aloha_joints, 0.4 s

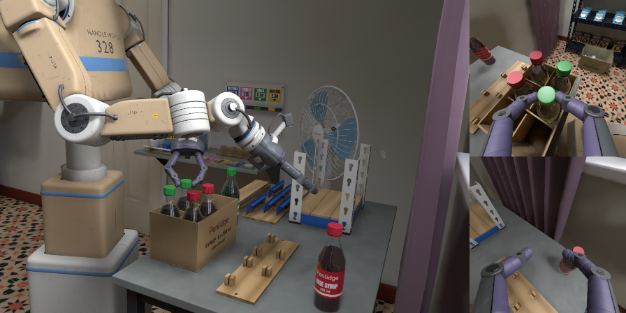R joints 28 17 -2 77 -38 -44 118, 613 -291 242, 76 20 -62, 26 -97 0, 48, tips 0 -32 146, 0 32 146. L joints 33 6 -61 83 -45 -26 124, 327 -122 178, 10 -76 -65, -99 -13 0, 23, tips 0 19 145, 0 -21 146. Torso joints 662. Base. Camera 498 -1084 471, -5 97 -22, 100 6 5
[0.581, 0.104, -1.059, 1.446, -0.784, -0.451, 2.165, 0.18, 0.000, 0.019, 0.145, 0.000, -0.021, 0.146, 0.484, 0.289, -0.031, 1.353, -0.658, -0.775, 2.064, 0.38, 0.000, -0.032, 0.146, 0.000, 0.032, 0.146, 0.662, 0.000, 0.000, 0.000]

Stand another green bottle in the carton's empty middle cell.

[0.618, 0.117, -1.062, 1.503, -0.824, -0.468, 2.246, 0.28, 0.000, 0.028, 0.146, 0.000, -0.029, 0.146, 0.579, 0.281, -0.091, 1.190, -0.411, -0.800, 2.019, 0.38, 0.000, -0.033, 0.146, 0.000, 0.032, 0.146, 0.662, 0.000, 0.000, 0.000]
